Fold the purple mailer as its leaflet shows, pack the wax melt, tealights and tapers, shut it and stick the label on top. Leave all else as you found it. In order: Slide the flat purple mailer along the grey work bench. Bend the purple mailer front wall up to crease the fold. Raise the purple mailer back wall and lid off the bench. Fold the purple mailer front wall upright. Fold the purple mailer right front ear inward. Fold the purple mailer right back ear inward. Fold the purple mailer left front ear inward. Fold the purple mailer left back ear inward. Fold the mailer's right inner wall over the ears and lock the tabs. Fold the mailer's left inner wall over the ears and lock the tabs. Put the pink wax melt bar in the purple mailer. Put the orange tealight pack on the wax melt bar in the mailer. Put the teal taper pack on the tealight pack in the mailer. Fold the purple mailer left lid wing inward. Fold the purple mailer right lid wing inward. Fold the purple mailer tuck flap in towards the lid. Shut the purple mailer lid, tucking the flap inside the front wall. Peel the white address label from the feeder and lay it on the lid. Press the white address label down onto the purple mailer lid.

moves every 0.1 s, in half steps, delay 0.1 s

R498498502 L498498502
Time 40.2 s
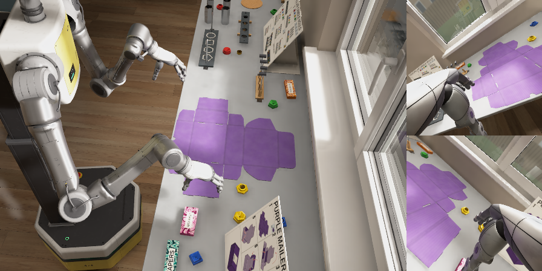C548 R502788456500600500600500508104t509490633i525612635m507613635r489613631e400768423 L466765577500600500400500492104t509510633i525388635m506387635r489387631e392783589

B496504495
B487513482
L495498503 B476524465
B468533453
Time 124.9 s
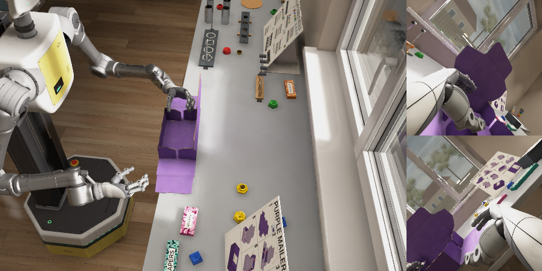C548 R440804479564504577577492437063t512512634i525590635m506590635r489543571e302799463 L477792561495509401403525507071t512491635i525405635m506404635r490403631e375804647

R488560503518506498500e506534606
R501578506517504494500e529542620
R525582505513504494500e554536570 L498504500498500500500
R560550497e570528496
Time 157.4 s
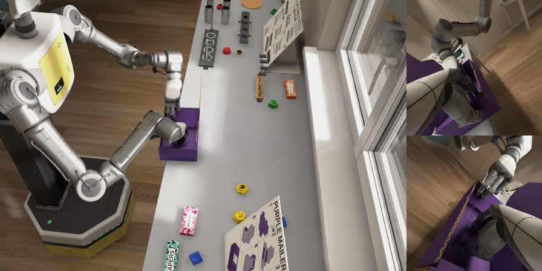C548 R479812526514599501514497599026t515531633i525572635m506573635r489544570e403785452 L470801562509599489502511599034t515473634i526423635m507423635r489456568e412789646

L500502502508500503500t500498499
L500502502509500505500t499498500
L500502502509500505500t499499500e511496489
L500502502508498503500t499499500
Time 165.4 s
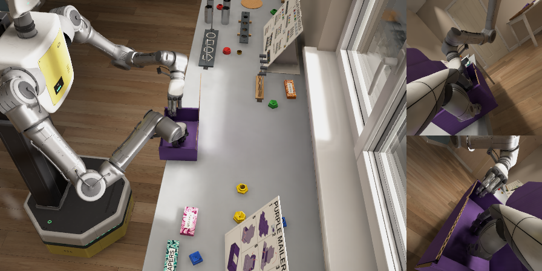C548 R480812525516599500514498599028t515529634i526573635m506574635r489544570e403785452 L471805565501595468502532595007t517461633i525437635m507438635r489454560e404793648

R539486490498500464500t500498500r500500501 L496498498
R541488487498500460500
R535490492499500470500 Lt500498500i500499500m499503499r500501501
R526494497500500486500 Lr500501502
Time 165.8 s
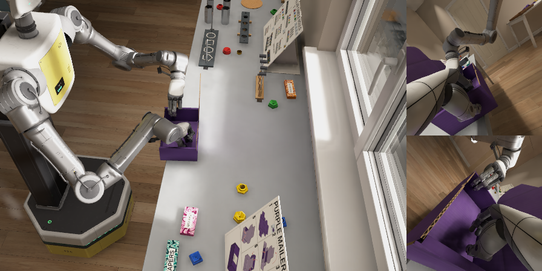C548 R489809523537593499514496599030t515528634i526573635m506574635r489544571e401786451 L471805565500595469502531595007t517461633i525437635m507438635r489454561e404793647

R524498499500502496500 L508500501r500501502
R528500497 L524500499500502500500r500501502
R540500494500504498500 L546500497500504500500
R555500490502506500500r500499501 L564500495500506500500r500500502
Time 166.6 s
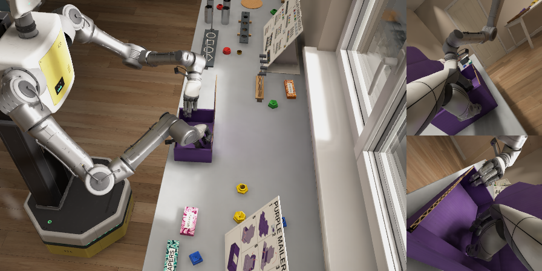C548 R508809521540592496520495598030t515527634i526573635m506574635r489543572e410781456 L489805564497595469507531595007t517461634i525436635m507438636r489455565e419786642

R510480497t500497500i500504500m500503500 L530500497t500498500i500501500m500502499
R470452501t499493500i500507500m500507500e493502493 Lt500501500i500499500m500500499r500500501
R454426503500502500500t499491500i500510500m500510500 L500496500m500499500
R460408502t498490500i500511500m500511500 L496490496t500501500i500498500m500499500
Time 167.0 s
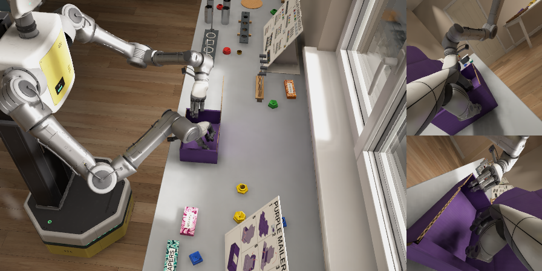C548 R508803520541591496521495598039t514523634i526578635m506578635r489543572e412779456 L495805564497595470508531595009t517462634i525436635m507437636r489455564e425782638

R467404492502506502500t498489500i500511500m500511500 L498462496502500500500t500501500i500498500m500499500
R463408478504512504500t498490500i500510500m500510500 L498424498506500499500t500502500i500498500m500498500
R451422457507518507500 L497402508510494499500t499505500i500495500m500494500r500500501
R443438442509526511500 L490404521512484501500t499509500i500491500m500490499r500501503e516472520
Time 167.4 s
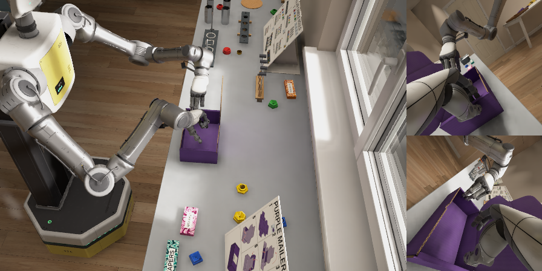C548 R501784518539592495527493596065t512510635i526592636m506592635r489543572e412776451 L495794564498596472508528596013t516464634i525434635m507435636r489455565e427779639

R438452432511532513500 L488424536510474501500t498511500i500488500m500488499r500501504
R438458428511534513500 L487450546506468501500t498510500m500490499r500501504
R440460428509532511500e460508464 L486468552504464504500t499506500r500501503
R444462430509532513500 L486476554504464504500m500498500
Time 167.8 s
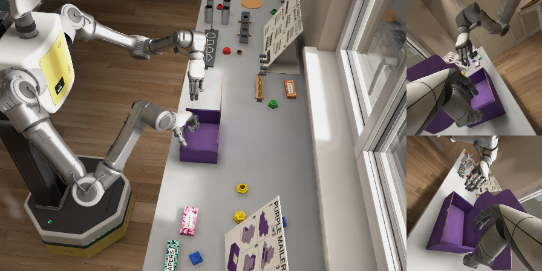C548 R488775504531595495548489587069t512509634i526594635m506594635r489543572e405777442 L493780572502598478489522597037t514475634i525422635m507422635r489456570e427775646

R450470429511534513500 L486476554506464503500r500500501
R456476430511534513500 L486478552506464503500
R464482430509534513500 L485476550506464501500
R470488431509534513500 L486476552506464501500
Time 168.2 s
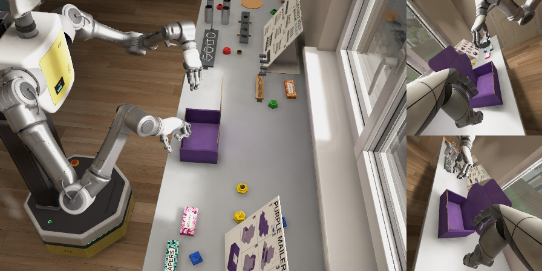C548 R477768488521598497570487570069t512509634i526594635m506594635r489543572e395778434 L490775584505599484460517590040t514477634i525421635m507421635r489456571e419776657

R474490430511534513500 L486478552504464504500
R476492432511532513500e474504483 L488476552504464504500
R476492432509532511500e476504485 L488478552506464503500
R476492432509532511500e476500485 L488476552506464501500
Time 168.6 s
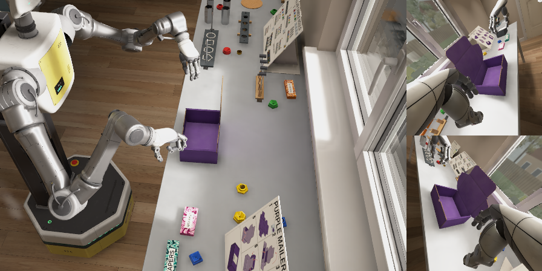C548 R473767475513599501584489553069t512509634i526594635m506594635r489543572e390778430 L488771594507599488440514579040t514477634i525421635m507421635r489456571e415776661

R482494450507524509500 L486476552506464501500
R491496475503512506500 L486476552506464503500e490494515
L488482540504472504500
hold
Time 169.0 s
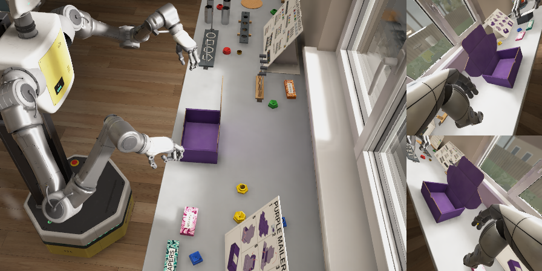C548 R470766467508600504591491540069t512509634i526594635m506594635r489543572e386778428 L485766606507600494420509560040t514477634i525421635m507421635r489456571e411775666

L498498504502498500500
hold
R496498500
hold
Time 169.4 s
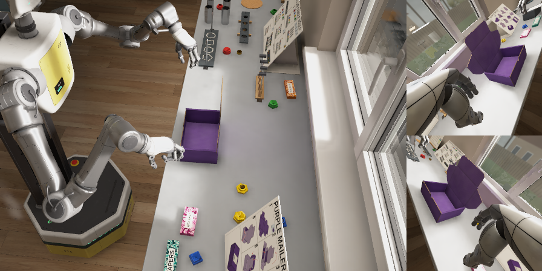C548 R470766467508600503591492540069t512509634i526594635m506594635r489543572e386778428 L486766606507600495420509559040t514477634i525421635m507421635r489456571e411775667

hold
L496498500
R496498500
hold
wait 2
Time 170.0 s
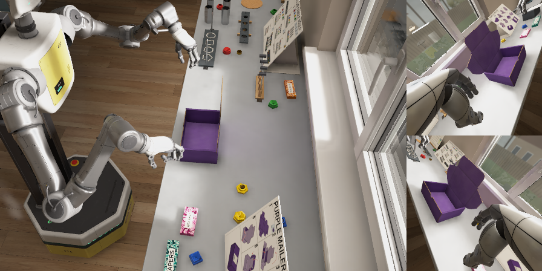C548 R470766467508600503591492540069t512509634i526594635m506594635r489543572e386778428 L485766606507600495420509559040t514477634i525421635m507421635r489456571e411775667

hold
Lt499504501i501494502m500497501r500501502
Lt497515502i500484503m500488502r499501517
Lt496525501i500473501m500477502r498485545
Lt496526499i499475498m499473500r498452556
Lt497518497i499484497m499478498r500438540
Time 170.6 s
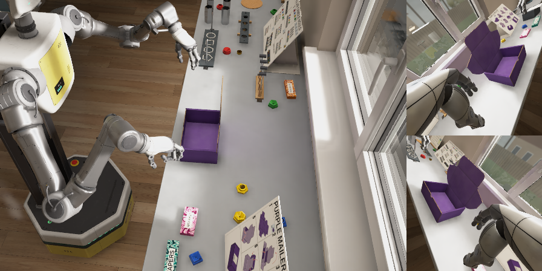C548 R470766467508600503591492540069t512509634i526594635m506594635r489543572e386778428 L485766606507600495420509559080t511497636i526398638m507404637r488452605e411775667

Lr501447514
Lr501475501
Lm500499500r501488498
Lr500495499
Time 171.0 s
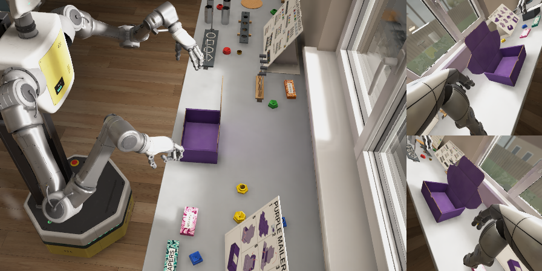C548 R470766467508600503591492540069t512509634i526594635m506594635r489543572e386778428 L485766606507600495420509559104t509509633i525388635m506387635r488392632e411775667

Rt500497500i500503501m500501500r500500501
Rt499491500i500509501m500507500r500498515
Rt498486499i499515500m500513500r499511542
Rt498485499i499514499m500516500r497552556
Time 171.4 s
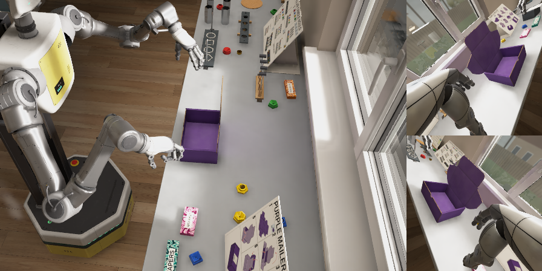C548 R470766467508600503591492540075t511505635i526598636m506596636r489542576e386778428 L485766606507600495420509559104t509510633i525388635m506387635r488387631e411775667

Rt498490499m500512500r499569541
Rt499495499i500503499r501556515
Rr502524500
Rr501508499
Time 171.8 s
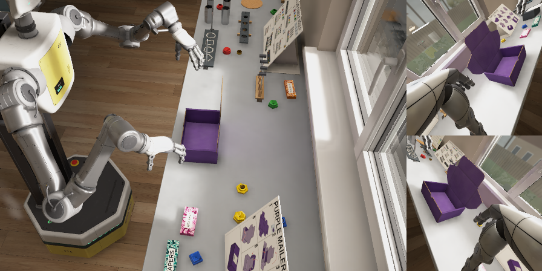C548 R470766467508600503591492540104t509490633i525610636m507612636r488609632e386778428 L485766606507600495420509559104t509510633i525388635m506387635r488387631e411775667

R501504492500504500500t501504501i500501500m500498500r500499499
R510522465500518502500t501507501i500497500m500495500r500495499
R519542438498530504500t502510501i500493500m500492500r500491500
R522552425499536506500t502510500i500490500m500490500r500490500
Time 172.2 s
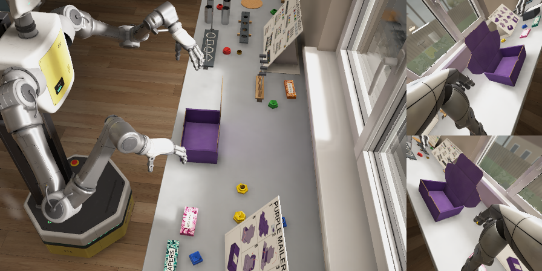C548 R471768464507600503593492536100t509494634i525610636m507610636r489609631e385779428 L485766606507600495420509559104t509510633i525388635m506387635r488387631e411775667

R523554421499538506500t501508500i500490500m500489500r500494500
R525556421498538504500t500504500i500498500m500499500r500497500
R528560424496536504500t501518500i500490501m500495500r500497500
R533568432496532504500t500501500i500499500m500498500
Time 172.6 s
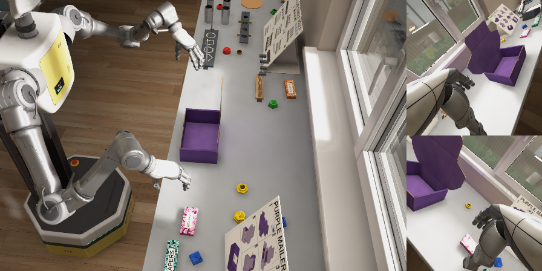C548 R476779448503600502599497510078t511505634i525598636m506599636r489600631e381781428 L485766606507600495420509559104t509510633i525388635m506387635r488387631e411775667

R542576443498526504500t500505500i500497500
R550584462498516502500t499492499i500503499
R550578480498508498500
R532548495
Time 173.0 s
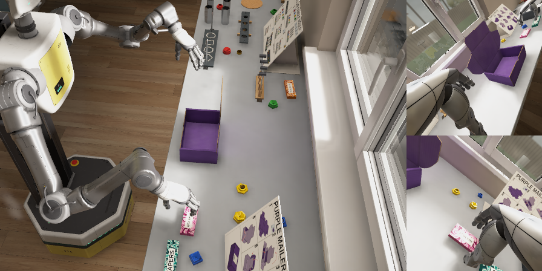C548 R485795436499600501600501492070t512510634i525595636m506597636r489597631e382783431 L485766606507600495420509559104t509510633i525388635m506387635r488387631e411775667

R510516499 L498498502
hold
hold
R498498502500500500500
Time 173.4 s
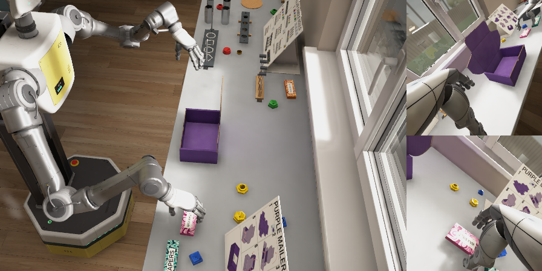C548 R489802435500600500600500491075t511506634i525597635m506597636r489597631e383785433 L485766606507600495420509559104t509510633i525388635m506387635r488387631e411775667

hold
hold
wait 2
R500498500
hold
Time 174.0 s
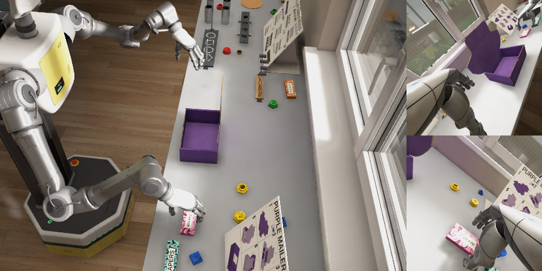C548 R489802435500600500600500491075t511505634i525597635m506597636r489597631e383785433 L485766606507600495420509559104t509510633i525388635m506387635r488387631e411775667

R500496500
hold
hold
R500502500t500502500
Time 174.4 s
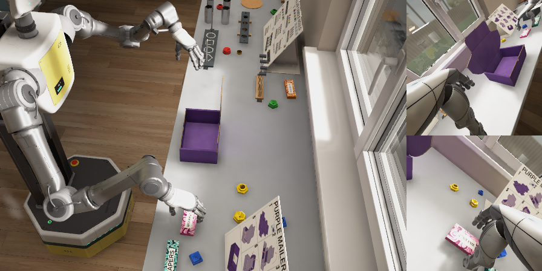C548 R489801435500600500600500491075t511505634i525597635m506597636r489597631e383784433 L485766606507600495420509559104t509510633i525388635m506387635r488387631e411775667

R506526499500504500500t501505501i500496500m500496500r500496500
R514548498500506500500t501506501i500495500m500495500r500495500
R510552499t501505500i500495500m500495500r500495500
R504538500i500495500m500495500r500495500
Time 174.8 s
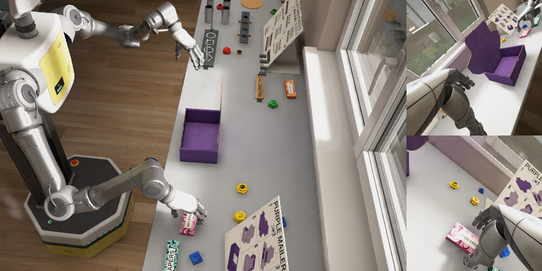C548 R491808435500600500599500488066t512510634i525593635m506593636r489593631e383787435 L485766606507600495420509559104t509510633i525388635m506387635r488387631e411775667

R498522500t500503500i500495500m500495500r500495500
R496510500t501504500i500495500m500495500r500495500
Ri500495500m500495500r500495500
Rt501504500i500495500m500494500r500495500
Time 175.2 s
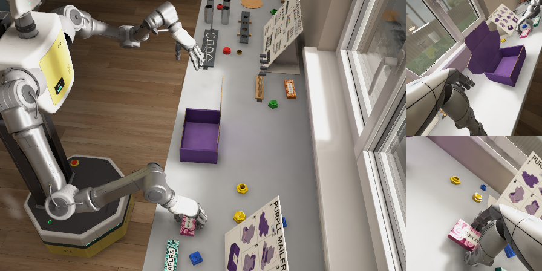C548 R491812435500600500599500488058t513514634i525587635m506588636r489588631e382788436 L485766606507600495420509559104t509510633i525388635m506387635r488387631e411775667

Rt501504500i500495500m500494500r500495500
Rt501504500i500495500m500494500r500495500
Rt501504500i500495500m500494499r500495500
Rt500502500i500499500m500499499r500494500
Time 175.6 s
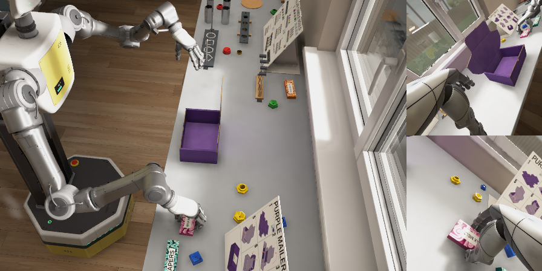C548 R491813435500600500599500488048t513518634i525582635m506582636r489582631e382788436 L485766606507600495420509559104t509510633i525388635m506387635r488387631e411775667

Rt500508499i500498499m500499499r500496500
Rt501513498i500496499m500498499r500499500
Rt501514498i500494499m500497499r500498499
R498488500t501514498i499493499m500495499
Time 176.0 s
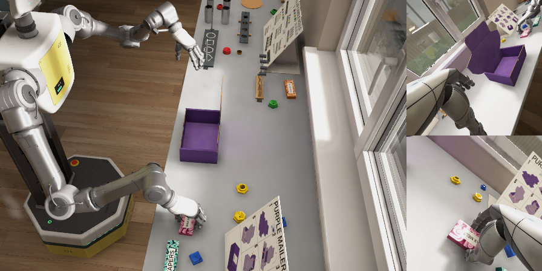C548 R491813435500600500599500488046t513519634i525581635m506581635r489580632e382788436 L485766606507600495420509559104t509510633i525388635m506387635r488387631e411775667

R496470500t501514498
R490438501t501514498r500498500
R478410502t501514498i500493499
R463400508t501514498
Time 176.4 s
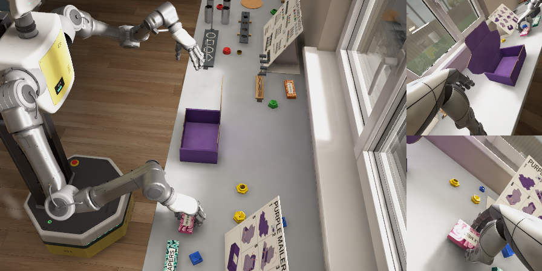C548 R491807435500600500599500488045t513519634i524580635m506580635r489580631e383786435 L486766606507600495420509559104t509510633i525388635m506387635r488387631e411775667

R454406517t501514498
R459424545t501514498
R474444575t501514498
R491468598t501514498
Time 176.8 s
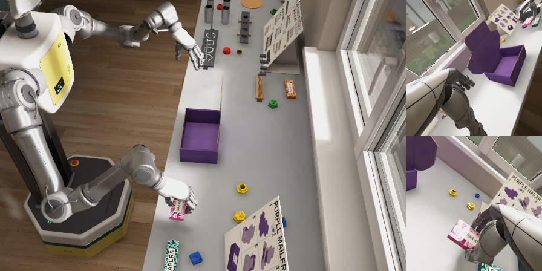C548 R483789439501600500599499488045t513519634i525580635m506580635r489580632e383783431 L485766606507600495420509559104t509510633i525388635m506387635r488387631e411775667

R502482606500498502500t501514498
R506490608t501514498
R508492608500498500500t501514498
R508494606t501514498
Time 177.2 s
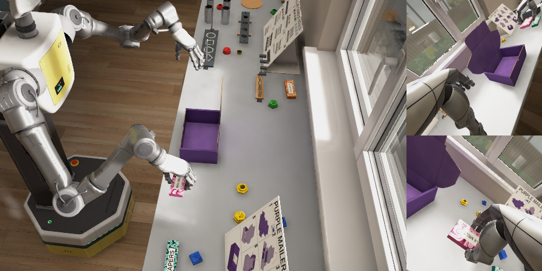C548 R483784463500600500599500489045t513519634i525580635m506580635r489580632e392786441 L486766607507600495420509559104t509510633i525388635m506387635r488387631e411775667

R508494606502498500500t501514498
R508494606t501514498
R508494606t501514498
R508492606500496500500t500514498
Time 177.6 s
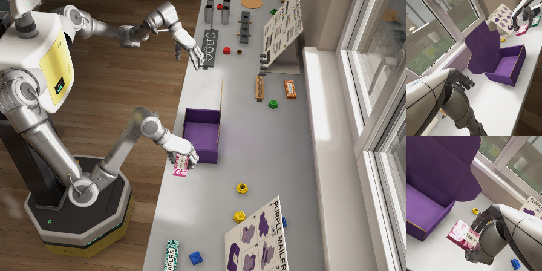C548 R484783482500600500599500490045t513519634i525580635m506580635r489579632e399787450 L485766607507600495420509559104t509510633i525388635m506387635r488387631e411775667

R508492606t500514498r500497499
R508494606t500514498
R507494604t500514498r500498499
R507492604502498500500t500514498
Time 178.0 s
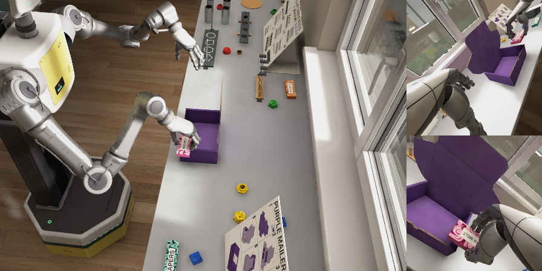C548 R487782507500600500600500491045t513519634i525580635m506580635r489579631e409786468 L485766607507600495420509559104t509510633i525388635m506387635r488387631e411775667

R507492604t500514498r500499500e538480556
R507494604500498500500t500514498e545468539
R507494596t500514498e547458523
R503496560502498500500t500514498m500496499e531470511
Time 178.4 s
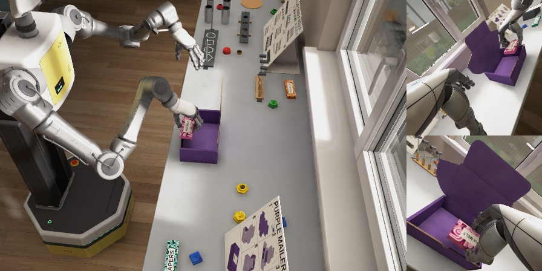C548 R489781530500600499600500492045t513519634i525580635m506580635r489579631e418780477 L485766607507600495420509559104t509510633i525388635m506387635r488387631e411775667

R498496520t500514498
R498498498t500514498
Rt500514498
R504500498t500514498
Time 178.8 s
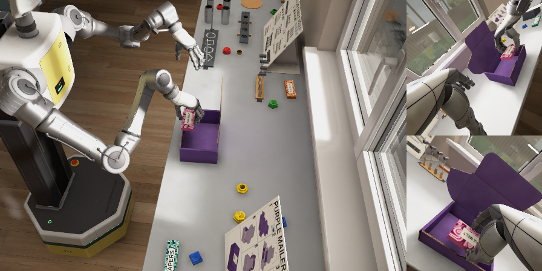C548 R489781535500600500600500493045t513519634i525580635m507580635r489579631e420779477 L485766607507600495420509559104t509510633i525388635m506387635r488387631e411775667

R534516494t500514498
R563536491t500514498
R557564492t500514498
R532586495t500514498
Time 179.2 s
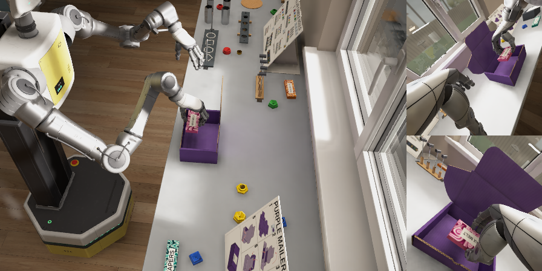C548 R496785534499600500600501493045t513519634i525580635m507580635r489579631e421778477 L485766607507600495420509559104t509510633i525388635m506387635r488387631e411775667

R508598497t500514498e469530491
R500596496t500514498e469530491
R498574496t500514498e475524495
R498550498t500514498
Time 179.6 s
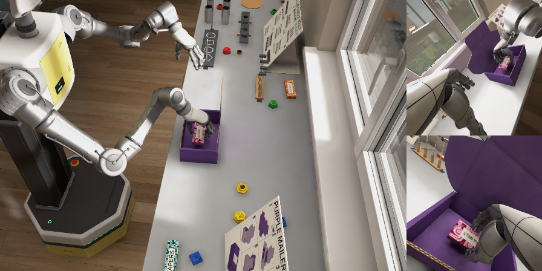C548 R500806534499600500600501493045t513519634i525580635m507580635r489579631e415784476 L485766607507600495420509559104t509510633i525388635m506387635r488387631e411775667

R498524498t500514498
R496512498t500510499i499495500m500497500
R496504498t500503500i500498500m500499500r500499500
R498502498t500499500i500500499m500501500r500501500
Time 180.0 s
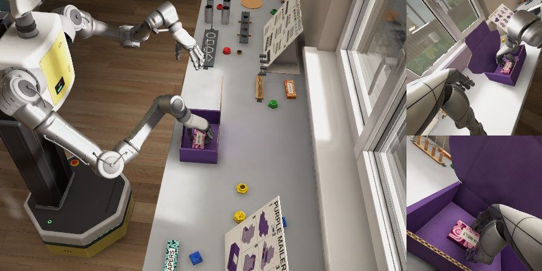C548 R500811534500600500600500493046t513519634i525580636m507580636r489579631e413785476 L485766607507600495420509559104t509510633i525388635m506387635r488387631e411775667

R498502498500500500500i500501500
Ri500501500m500501500r500501500
Rt500500499i500501500m500501500r500501500
Rt500498500i500503500m500503500r500503500
